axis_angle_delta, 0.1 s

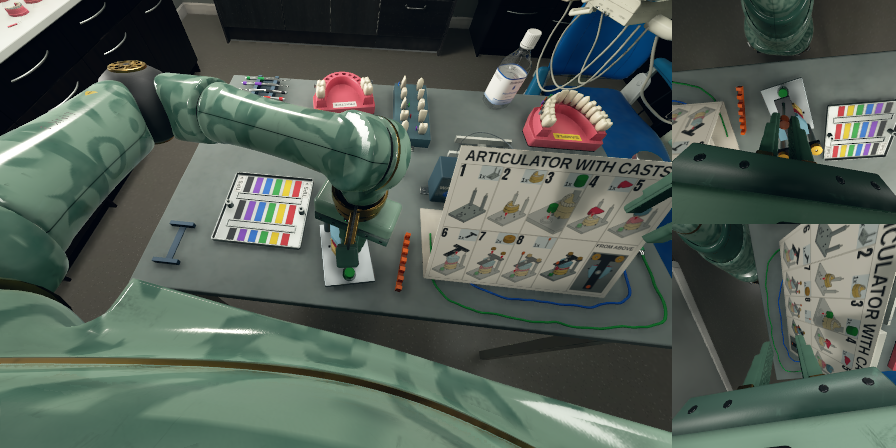R 368 -312 306, 0 0 -100, 96 27 0, 32. L 307 43 176, 0 1 -100, 17 99 1, 13. Base. Head 15 60. Camera 102 17 592, 48 13 -87, 26 -97 0

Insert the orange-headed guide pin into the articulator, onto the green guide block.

right position: 0.0 0.0 0.0
left position: -0.1 0.0 -1.7; rotation: 0.66 0.75 -0.09 0.1; gripper: 0.9
base: 0.0 0.0 0.0
head: 0.0 -0.1
